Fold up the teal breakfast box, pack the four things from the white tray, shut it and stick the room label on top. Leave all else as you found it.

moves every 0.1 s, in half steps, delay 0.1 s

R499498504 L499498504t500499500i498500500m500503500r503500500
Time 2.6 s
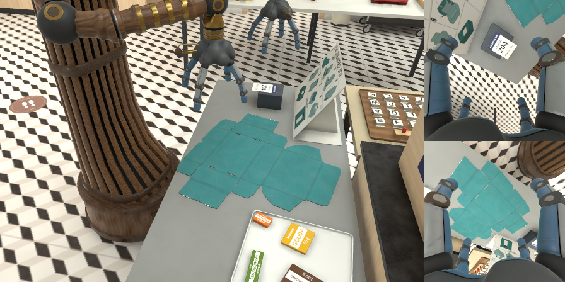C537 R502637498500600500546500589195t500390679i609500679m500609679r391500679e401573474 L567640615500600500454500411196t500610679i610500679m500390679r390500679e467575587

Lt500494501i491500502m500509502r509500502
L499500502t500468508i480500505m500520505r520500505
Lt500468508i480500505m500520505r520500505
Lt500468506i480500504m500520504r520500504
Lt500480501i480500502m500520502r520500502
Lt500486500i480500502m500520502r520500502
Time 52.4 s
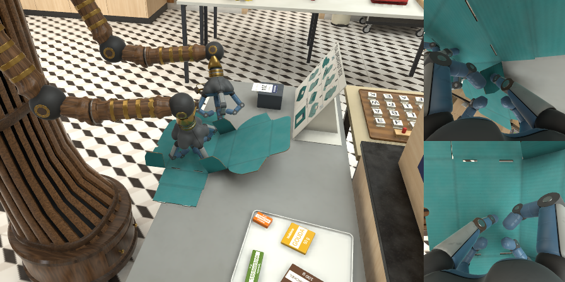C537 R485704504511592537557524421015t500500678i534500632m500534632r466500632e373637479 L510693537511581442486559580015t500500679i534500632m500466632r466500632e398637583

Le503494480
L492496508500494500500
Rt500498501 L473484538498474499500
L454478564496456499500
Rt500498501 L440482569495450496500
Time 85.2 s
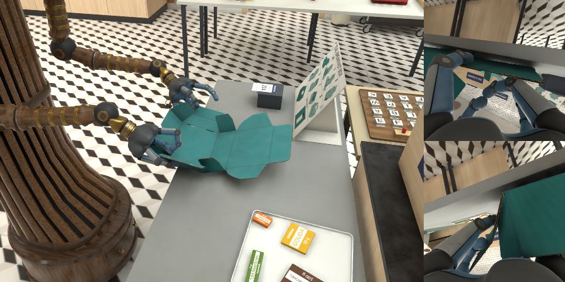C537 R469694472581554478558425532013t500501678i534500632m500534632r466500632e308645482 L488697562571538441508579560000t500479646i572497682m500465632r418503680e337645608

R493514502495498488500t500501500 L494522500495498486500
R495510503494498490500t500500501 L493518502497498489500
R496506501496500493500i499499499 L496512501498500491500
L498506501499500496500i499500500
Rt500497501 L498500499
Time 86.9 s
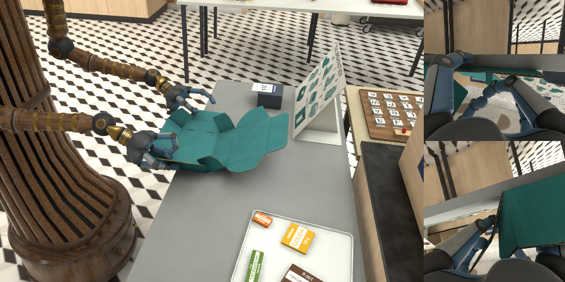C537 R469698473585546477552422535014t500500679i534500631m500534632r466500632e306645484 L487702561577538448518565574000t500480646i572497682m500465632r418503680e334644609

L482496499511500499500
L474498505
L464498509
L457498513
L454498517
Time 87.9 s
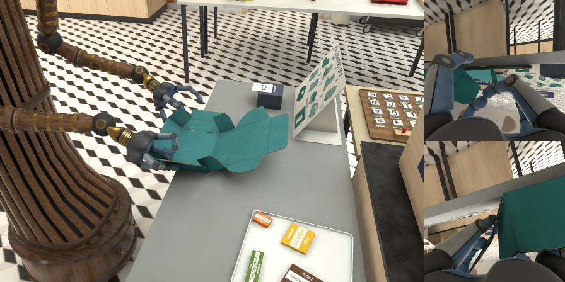C537 R469698473585547477552422535014t500500679i534500631m500534632r466500632e306645483 L473702566577540450518561577000t500480646i572497682m500465632r418503680e322640615

hold
L496464514500498500500
L496428524497496503500
L497420518491488512500
L501424511485480519500
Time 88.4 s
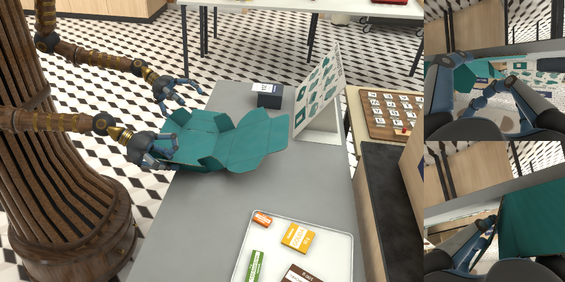C537 R469698473585546477552422535014t500500679i534500631m500534632r466500632e306645483 L473690569577542452512565575000t500480646i572497682m500465632r418503680e317639613

L505430504484474522500
L507442496480470528500
L511452491477466531500
L510460486477464533500
Ri500499501 L509464484476464535500
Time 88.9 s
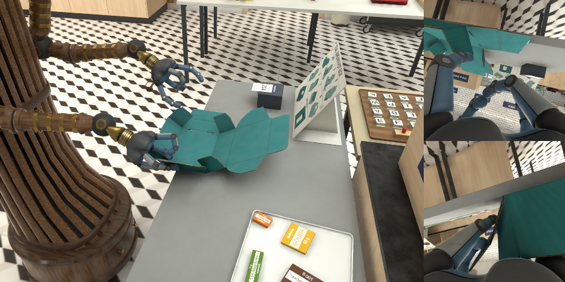C537 R469698473585547477552422535014t500500679i534501631m500534632r466500632e306645484 L475675568576555465472576559000t500480646i572497682m500465632r418503680e318641598

L510468478475462537500
L513472468474458541500
L513476460474456543500
L513482454475458545500
L515488446477458548500
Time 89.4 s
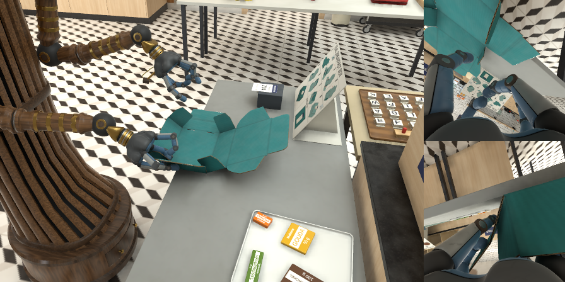C537 R469698473585547477552422535014t500500679i534500632m500534632r466500632e306645484 L478669560562575477428566520000t500480646i572497682m500465632r418503680e335645592

L514494440478458550500
Rr500501501 L513498435478460550500
L512498433478460550500
L512500433478460550500
L512500433476462549500
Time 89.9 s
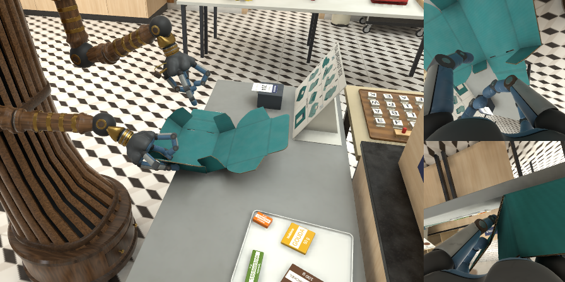C537 R469698473585547477552422535014t500500679i534500632m500534632r466500633e306645484 L481669543532593480407526474000t500480646i572497682m500465632r418503680e370645594

L513500437477464546500
L511500445480468542500
Ri500500499r500500499 L505498458485476531500
L500498477492490514500
hold
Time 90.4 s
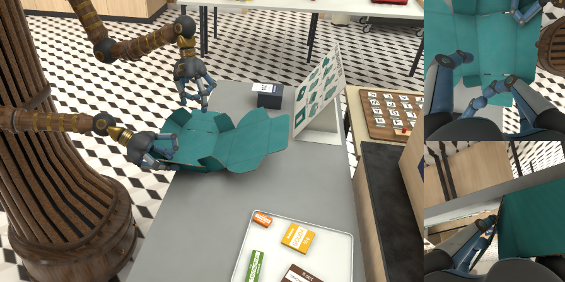C537 R469698473585547477552422535014t500500679i534500632m500534632r466500632e306645484 L483670531508596472415493449000t500480646i572497682m500465632r418503680e390641593

hold
Rr500499500
Lt500506517i479501486r526499488
Lt500517530i463503454r547497457
Lt500516527
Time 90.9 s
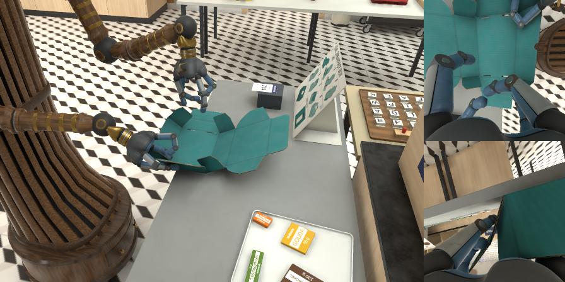C537 R469698473585547477552422535014t500500679i534500632m500534632r466499632e306645484 L483670530508595471414492449001t500486663i549498667m500465632r444502668e390641593

Lt500512515i486502469
Rr500501500 Lt500506505
Li500500495r501500494
Ri500500501 Lt500502501i499500495r501500494
Lt500501501
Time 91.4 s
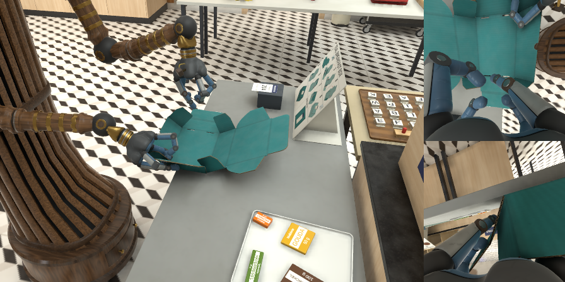C537 R469698473585547477552422535014t500500679i534500632m500534632r466500632e306645484 L483670530508595471414492449015t500499678i535500634m500465632r465500634e390641593

hold
L500506494498500501500
L503530474494500507500
L507552458492498512500
L509566453492498512500
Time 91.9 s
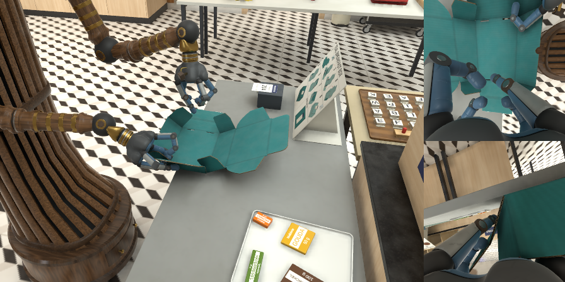C537 R468698473585547477552422535014t500500679i534500632m500534632r466500632e306645484 L484676525503595468415486449015t500500679i534500632m500465632r466500632e392640592

L508572455493500511500
L506576464494500509500
L503578474494498507500
L500576484495498503500
Ri500500499 L498568493
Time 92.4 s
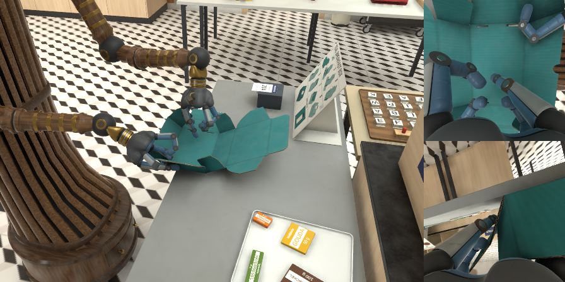C537 R469698473585547477552422535014t500500679i534500632m500534632r466500632e306645484 L486698516495593464417476450015t500500679i534500632m500465632r466500632e396638589

Rr500499500 L496554499
L498538501
L498520501
hold
Rr500501500
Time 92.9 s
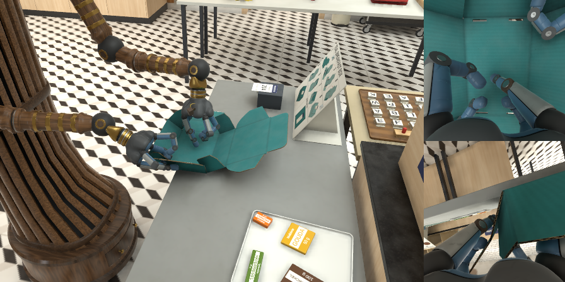C537 R468697473585546477552422535014t500500679i534500632m500534632r466499632e306644484 L485704515496593462417476450014t500499679i534500632m500465632r466500632e396638589

Lt500501500
R498498499
R491488495
R481478493
R472472490i499500500
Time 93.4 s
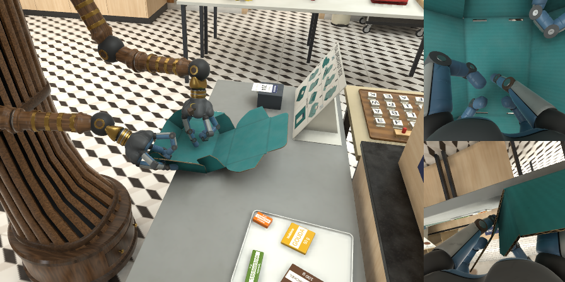C537 R466695472585547477552422535015t500500679i535501632m500534632r466500632e304644483 L486704515496593462417476450016t500500679i534500632m500465632r466500632e396638589

R462466488i499499500e460492487
R452458485e448488486
R445452483i498498499
R438448483i498498498
R438448485t500504498
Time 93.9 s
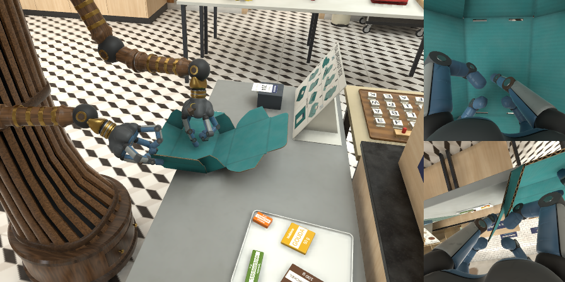C537 R453684468585547477552422535016t500499679i534499632m500534632r465500632e289640481 L486704515496593462417476450015t500500679i534500632m500465632r466500632e396638589

R442450491i500500499
R452456493504502501500t500501500i500501500
R473472499517508507500t500499500
R494486500530514510500
R502492501539520515500
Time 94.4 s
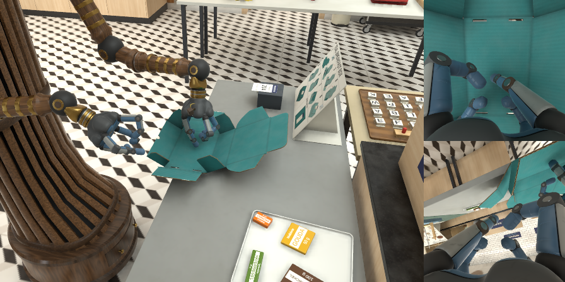C537 R442675466582553479557421522014t500501678i534500632m500534632r466500632e281637479 L485704515496593462417476450015t500500678i534500632m500465632r466500632e396638589

R500492500543522518500
R499490502545520518500
R500490500543518518500 Lt500499500
R498492501535516516500
R499494502526512511500
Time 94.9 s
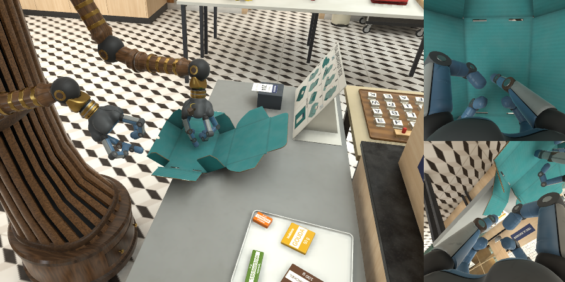C537 R441673467569571489569430480015t500500678i534500632m500534632r466500632e290640482 L486704515496593463417476450015t500500679i534500632m500465632r466500632e396638589

R500498500515506506500
R500500500
R500500500
hold
hold
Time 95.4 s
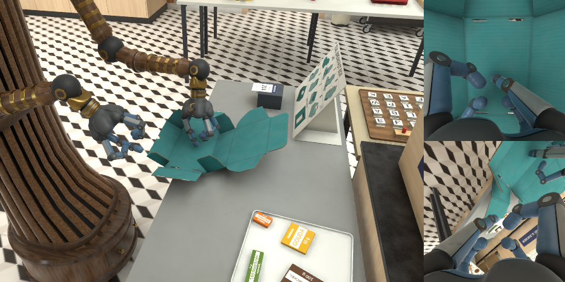C537 R441673467567574492570434474015t500500678i534500632m500534632r466500632e293641482 L486704515496593462417476450015t500500679i534500632m500465632r466500632e396638589

Lt500500501
R500500500
R502502501 Lt500501501
hold
Lt500502501
Lt500503501
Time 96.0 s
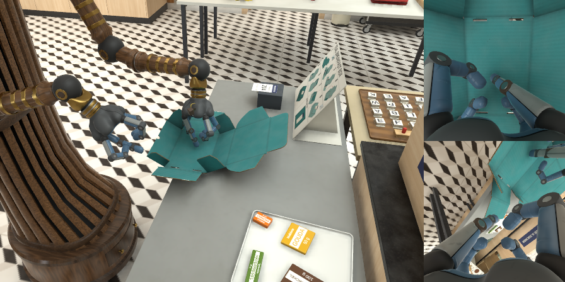C537 R442673467567574492570434474015t500500678i534500632m500534632r466500632e293641482 L486704515496593463417476450015t500500679i534500632m500465632r466500632e396638589

hold
R506518508497492510500 Lt500501500
R516546519492480521500
R526566528490472528500 Lt500501500
R530576535489466532500
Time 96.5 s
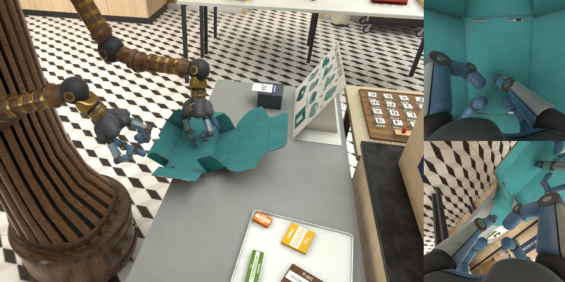C537 R444682470557582497581443487015t500500678i534500632m500534632r466500632e302644480 L486704515496593463417476450015t500500679i534500632m500465632r466500632e396638589

R527570536493474527500
R521556537496486515500
R523522546498494516500 Lt500499500
R530486556500498525500
R528478557501500527500
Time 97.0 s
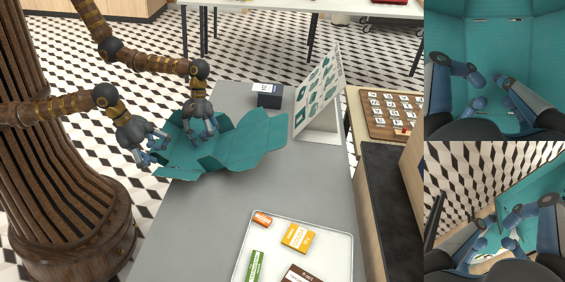C537 R451693483539592500592461501015t500500679i534500632m500534632r466500632e322647479 L485704515496593463417476450015t500500678i534500632m500465632r466500632e396638589

R517490552501500527500 Lt500501500
R506502547501500521500
R499512543499500510500
R492520537501500504500 Lt500499500
R490522528
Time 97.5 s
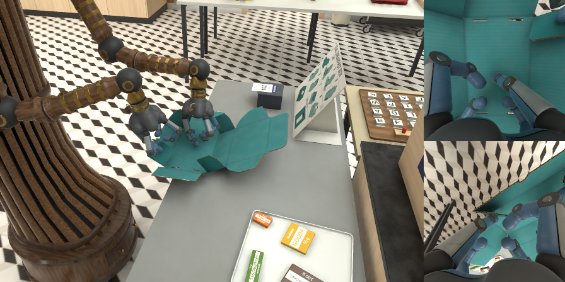C537 R453695495525597500597475501014t500500678i534500632m500534632r466500632e334647481 L486704515496593462417476450016t500501678i534500632m500465632r466500632e396638589

R491518518 Lt500498500
R495512509500500500500 Lt500499500
R503492488t500500501 Lt499500500
R511470466 Lt500501500
R507470444501500490500
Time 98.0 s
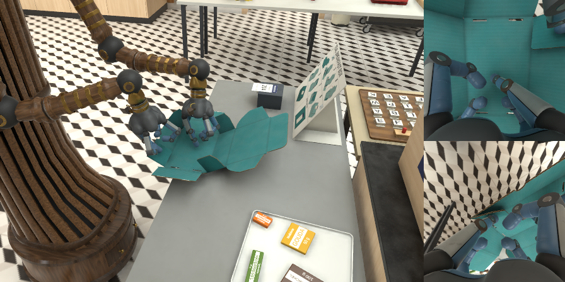C537 R453694494525597500597475501014t500500679i534500632m500534632r466500632e334647480 L486704515496593462417476450015t500500679i534500632m500465632r466500632e396638589

R494484430500500475500
R490494445500500475500t500498501
R494498476
hold
Rt500501499 L499518502
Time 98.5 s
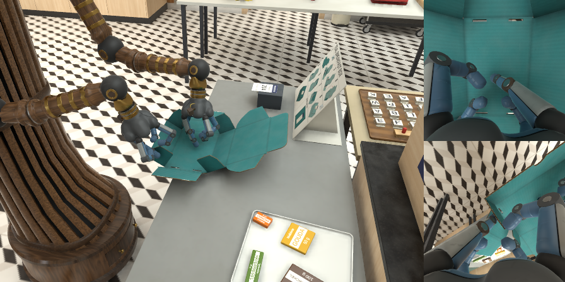C537 R452692483538593501593462501016t500499680i534500632m500534632r466500632e324647479 L485704515496593462417476450015t500500678i534500632m500465632r466500632e396638589

hold
Rt500500499
Rt500500499
R496482499 L499496504
R495458496500502500500 L501458511503502497500
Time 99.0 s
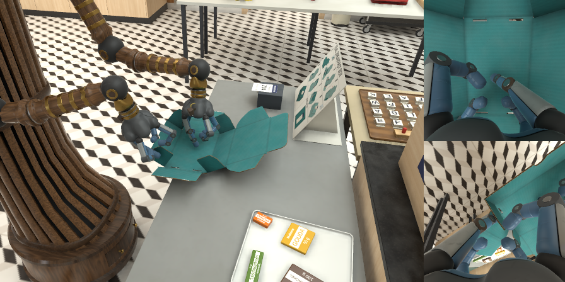C537 R452691483538593500593462501015t500500678i534500632m500534632r466500632e324647480 L486704516496593463417476450016t500501679i534500632m500465632r466500632e396638589

R499442498507514504500t500500501 L507420527505508491500
R506438502514530510500 L513406553509512484500
R514450508519540513500 L521414574510522478500
R524470513523546515500 L528428588510532472500
R531486517524548517500 L532446587509542467500
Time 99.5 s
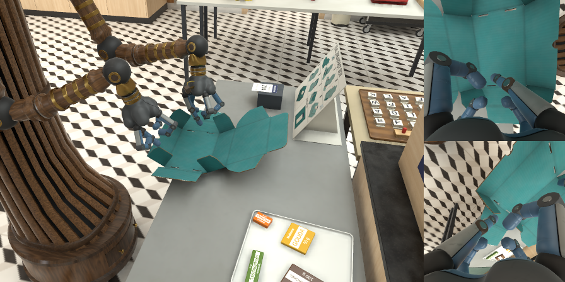C537 R455678484530595504591472469015t500500679i534500632m500534632r466500632e336646480 L491682531507595469407495464016t500500679i534500632m500465632r466500632e393640593

R536490520524548517500 L533462577507554467500
R547496527526546518500 L529478562505560468500
R554502537528544518500 L525494544500562469500
R561508543528540518500 L522502535500564471500
R564518546527534516500 L521504530499564473500
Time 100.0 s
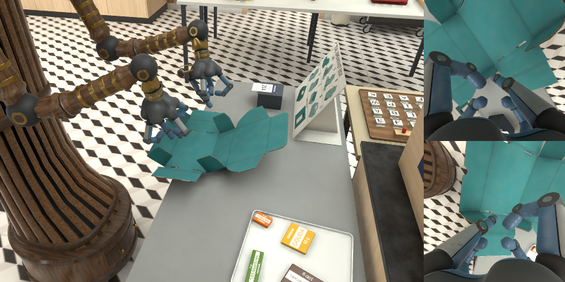C537 R469678494518597518570500429015t500500679i534500632m500534632r466500632e357643480 L500677547517591463405525519016t500500679i534500632m500465632r466500632e391641599

R560532545525526513500 L523504531497562472500
R557544542524520511500 L523504531497562472500
R545556533521512508500 L523504531499564473500
R531570523515506504500 L523504529499564473500
R517576513510502501500 L523504529497562472500
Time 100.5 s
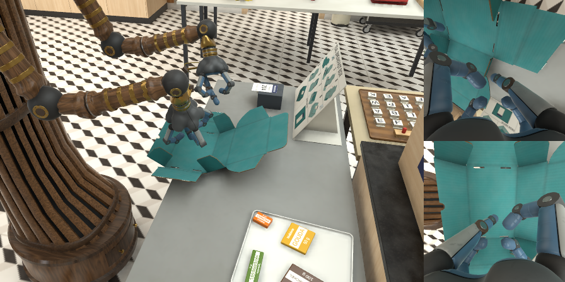C537 R483692505511593534556523420015t500500679i534500632m500534632r466500632e371638480 L507679555514586451443547567016t500500679i534500632m500465632r466500632e396638604

R507572506504500499500 L521502529497562472500
R500560500 L518502526499556475500
R499546498 L517502521499546479500e538478527
R497530497 L509500513499530487500
Rt500499500
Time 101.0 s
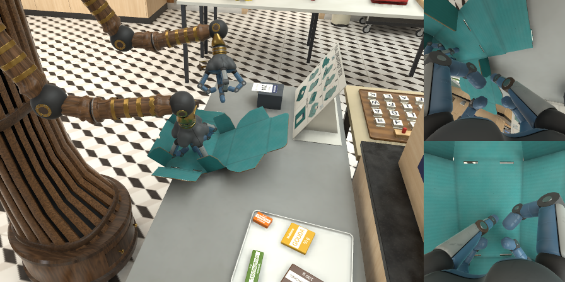C537 R485704506511593536556525421014t500500679i534500632m500534632r466500632e373637480 L512680561507583445490556582016t500500679i534500632m500465632r466500632e404634611

L501500498
hold
L501500498500500500500
hold
L499502496
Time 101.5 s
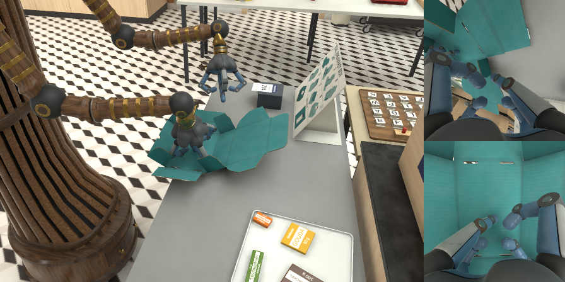C537 R485704506511592537556525421015t500500679i534500632m500534632r466500632e372637480 L512680561506583444491556582016t500500679i534500632m500465632r466500632e405633611

L504518478498500499500
L509536459
L510548447496500499500
L509552444
L500544448
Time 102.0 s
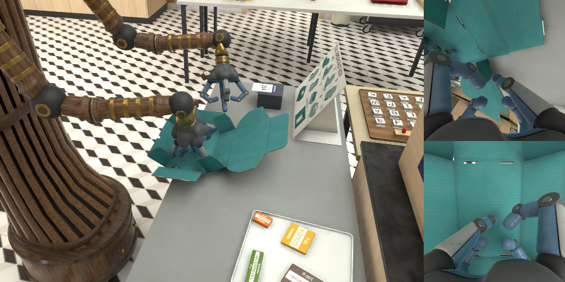C537 R485704506511592537556525421015t500499679i534500632m500534632r466500632e373637480 L514690550506581442491558581016t500500679i534500632m500465632r466500632e407632608

L488530451499498498500
L472508449499492498500
L461492446501488498500
L461496444500486500500
L472506445500486500500
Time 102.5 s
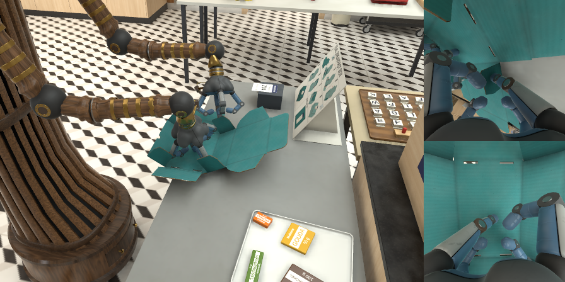C537 R485704506511592537556525421015t500500679i534500632m500534632r466500632e373637480 L507693536511581443485558580016t500501679i534500632m500465632r466500632e399637602

L486516446500488500500
L499520452500488500500t500499500
L506522464500490500500
L507522475499494498500
Rt500501500 L504516485
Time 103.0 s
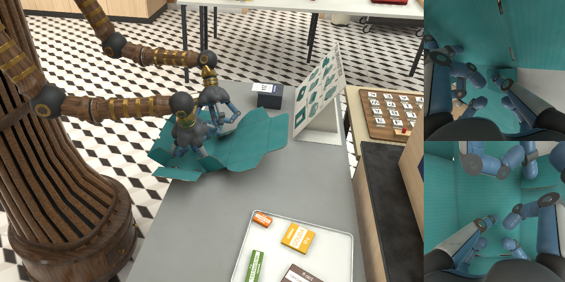C537 R485704506511592537556525421015t500499679i534500632m500534632r466500632e373637480 L507699525516581444477559578015t500500679i534500632m500465632r466500632e397638598

L499504496500500500500t500501500
L492480521500506500500
L490464545500512500500
Rt500499500 L504466563500516500500
L517478567500516500500
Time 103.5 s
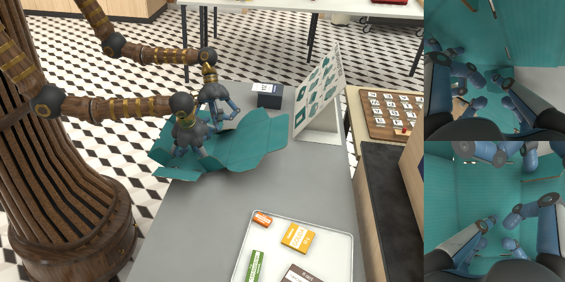C537 R485704506511592537556525421014t500500679i534500632m500534632r466500632e373637480 L507694533513581443484559579016t500500679i534500632m500465632r466500632e397638601

Rt500499500 L514490541
L505496512
hold
Rt500501500
Rt500501500 L498500499500502500500
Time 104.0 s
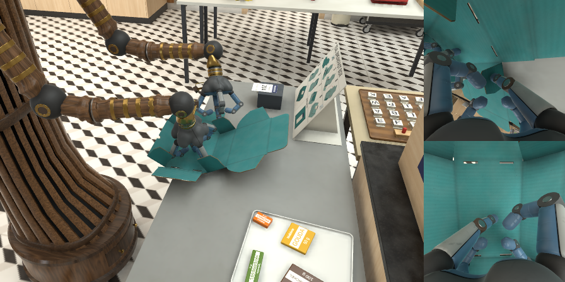C537 R485704506511592537556525421015t500499679i534500632m500534632r466500632e373637480 L508693538510581442486559580016t500501679i534500632m500465632r466500632e400637603

hold
hold
hold
L501498498e502500484
Rt500499500 Le500502475
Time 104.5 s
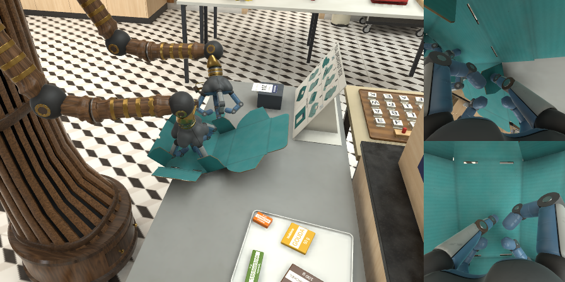C537 R485704506511592537556525421014t500500679i534500632m500534632r466500632e373637480 L509693539510581442487559580016t500501679i534500632m500465632r466500632e400637601

hold
Rt500500499 Le498500483
L498498501502498501500
L486484521502484501500e468514489
Rt500501499 L473466553504466501500
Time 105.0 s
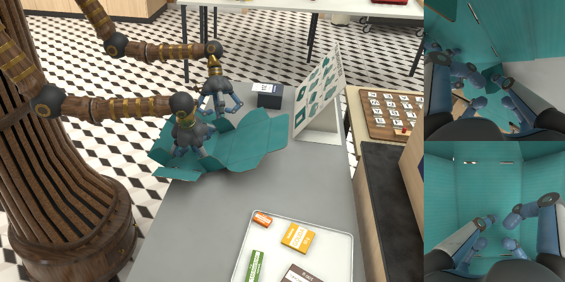C537 R485704506511592537556525421015t500499678i534500632m500534632r466500632e372637480 L508692541512581443483558579016t500501679i534500632m500465632r466500632e396638597

L456462565506456502500
L443464563506450502500
Rt500501500 L429476555505448504500
L419486546507450506500
L413494539507450506500
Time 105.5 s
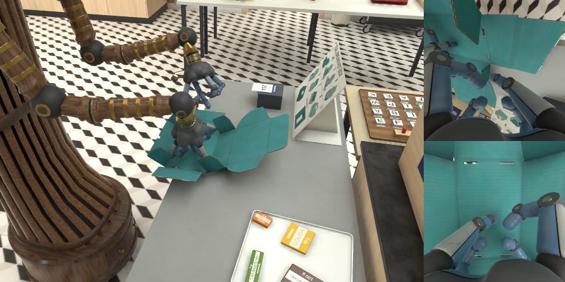C537 R485704506511592537556525421015t500500678i534500632m500534632r466500632e373637480 L492684558533585458447553566016t500501679i534500632m500465632r466500632e367646596

Rt500501500 L411498532507452506500
Rt500502500 L423504510507460506500
L438512483508468508500
Rt500501500 L443520466508470510500
Rt500499500 L443526458507470512500
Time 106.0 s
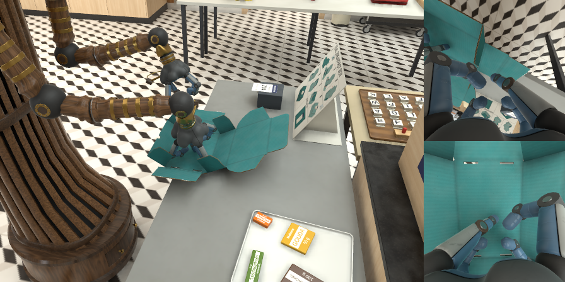C537 R485704506511592537556525421014t500501679i534500632m500534632r466500632e373637480 L472686559539589477423545544016t500501679i534500632m500465632r466500632e345646594

L457532459504478507500
Rt500499500 L477534463503490505500
Rt500501500 L493518459504498507500
L500496452505500512500
L497492449507500519500
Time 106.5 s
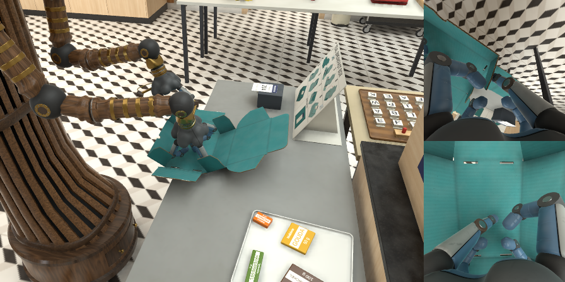C537 R485704506511592537556525421014t500500679i534500632m500534632r466500632e373637480 L466692548534593485415537537016t500501679i534500632m500465632r466500632e346646593

Rt500501499 L491496450509500521500t500499500
Rt500503498 L485506457506500516500
Rt500502499 L479514463504500509500
Rt500500499 L477520469
Rt500499500 L479524478t500501500
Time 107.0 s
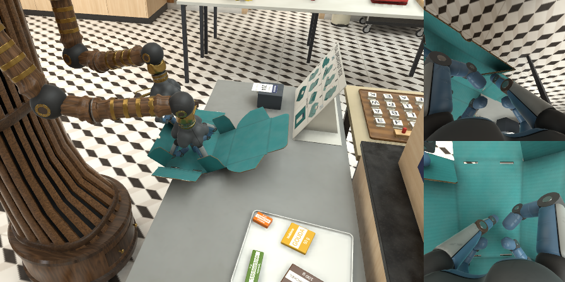C537 R485704506511592537556525421014t500501679i534500632m500534632r466500632e373637480 L461694537523597491411525539014t500499679i534500632m500465632r466500632e356647592

L485518488499502502500
L493508494
L510488509
L526470528
L528472551495500488500t500501501
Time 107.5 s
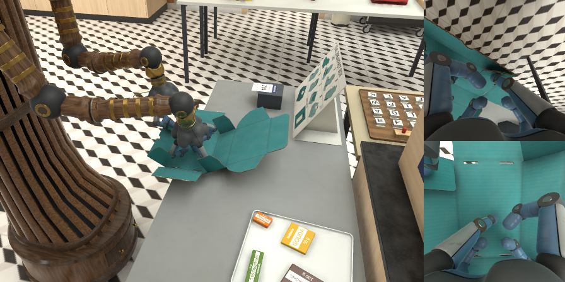C537 R485704506511592537556525421015t500499679i534500632m500534632r466500632e373637480 L462694538522597490411524540015t500500678i534500632m500465632r466500632e357647592

L520486570488498474500
L482486559487496472500
Rt500501499 L442478538488492474500t500499499
L419484509488484476500
Rt500501500 L414498489485476479500e362464521
